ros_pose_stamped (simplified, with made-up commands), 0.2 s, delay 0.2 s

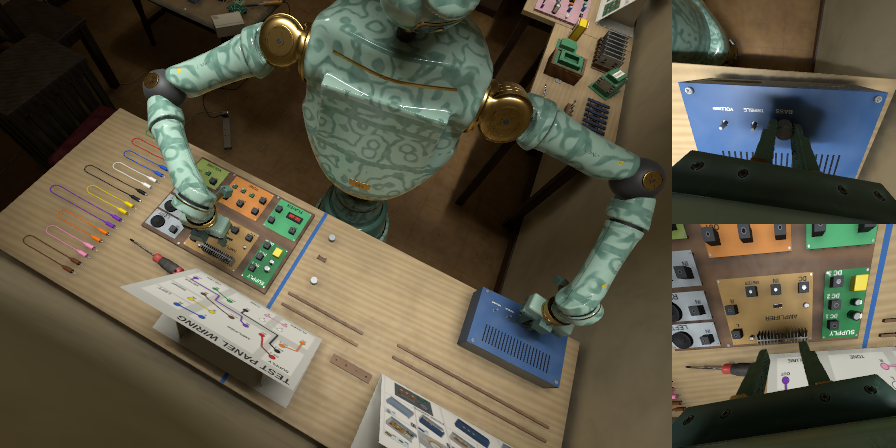R 396 -320 132, 0 0 -100, 0 100 0, 41. L 316 554 93, 0 0 -100, 32 95 0, 20. Base. Camera 689 29 1034, -45 -6 -89, -31 94 10
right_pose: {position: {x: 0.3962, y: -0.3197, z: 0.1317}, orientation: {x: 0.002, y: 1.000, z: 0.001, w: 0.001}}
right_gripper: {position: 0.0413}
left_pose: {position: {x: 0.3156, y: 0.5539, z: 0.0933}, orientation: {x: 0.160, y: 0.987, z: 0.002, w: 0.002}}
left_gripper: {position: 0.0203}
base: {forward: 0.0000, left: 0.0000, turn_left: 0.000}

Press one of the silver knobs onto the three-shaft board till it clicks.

right_pose: {position: {x: 0.3957, y: -0.3203, z: 0.1318}, orientation: {x: 0.002, y: 1.000, z: 0.001, w: 0.002}}
left_pose: {position: {x: 0.3144, y: 0.5545, z: 0.0969}, orientation: {x: 0.160, y: 0.987, z: 0.002, w: 0.002}}
left_gripper: {position: 0.0343}
base: {forward: -0.0001, left: 0.0000, turn_left: 0.000}
